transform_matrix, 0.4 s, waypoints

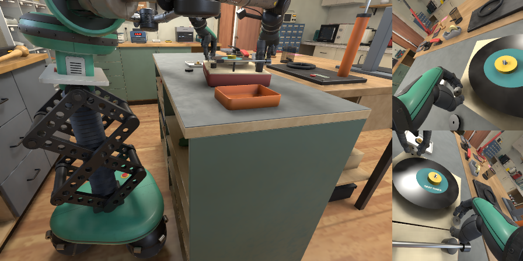R 616 -277 929, -1 -1 -100, 70 72 -1, 29, tips 16 26 124, 25 69 125, 6 72 125, -10 42 58, -22 41 52. L 537 -26 935, -1 1 -100, -92 -40 0, 17, tips 15 -30 123, 23 -60 125, 6 -64 125, -10 -43 55, -22 -42 50. Base. Camera 18 -861 1057, 42 78 -47, 88 -47 1
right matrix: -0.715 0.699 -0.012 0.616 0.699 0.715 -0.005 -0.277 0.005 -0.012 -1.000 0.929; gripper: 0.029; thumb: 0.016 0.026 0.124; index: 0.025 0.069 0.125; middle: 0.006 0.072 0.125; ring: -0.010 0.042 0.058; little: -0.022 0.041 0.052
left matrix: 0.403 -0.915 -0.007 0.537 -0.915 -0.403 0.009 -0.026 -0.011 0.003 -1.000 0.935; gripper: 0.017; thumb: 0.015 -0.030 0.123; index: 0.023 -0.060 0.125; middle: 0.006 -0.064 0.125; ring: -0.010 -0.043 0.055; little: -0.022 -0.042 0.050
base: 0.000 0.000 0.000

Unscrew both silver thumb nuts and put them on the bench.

right matrix: -0.041 0.999 -0.011 0.616 0.999 0.041 0.009 -0.273 0.009 -0.011 -1.000 0.928; gripper: 0.035; thumb: 0.016 0.022 0.124; index: 0.024 0.072 0.125; middle: 0.007 0.072 0.125; ring: -0.010 0.040 0.065; little: -0.021 0.039 0.057
left matrix: 0.402 -0.916 -0.007 0.537 -0.916 -0.402 0.008 -0.026 -0.010 0.003 -1.000 0.935; gripper: 0.002; thumb: 0.018 -0.055 0.114; index: 0.021 -0.047 0.120; middle: 0.006 -0.050 0.119; ring: -0.011 -0.044 0.055
